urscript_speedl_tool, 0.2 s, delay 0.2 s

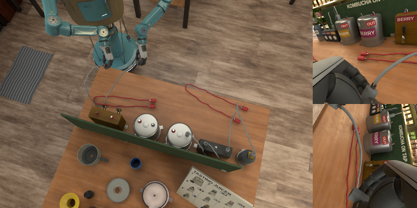R -410 1466 787, -44 84 -33, 60 0 -80, 17, tips 16 31 124, 21 63 125, 4 63 125. L -196 1516 828, -40 88 -24, -52 0 85, 17, tips 16 -29 124, 19 -63 125, 4 -60 125. Base. Camera 2409, -5 94 32, 100 5 0

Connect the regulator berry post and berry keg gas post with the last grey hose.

speedl(in_tool([0.000, 0.000, 0.000, 0.00, 0.00, 0.00]), a=5) # right
rq_move(249) # right
set_thumb([0.000, 0.000, 0.000]) # right
set_index([0.000, 0.000, 0.000]) # right
set_middle([0.000, 0.000, 0.000]) # right
speedl(in_tool([0.000, 0.000, 0.000, 0.00, 0.00, 0.00]), a=5) # left
rq_move(249) # left
set_thumb([-0.010, -0.001, 0.004]) # left
set_index([0.000, 0.000, 0.000]) # left
set_middle([0.000, 0.000, 0.000]) # left
set_base([0.075, 0.212, -0.15])
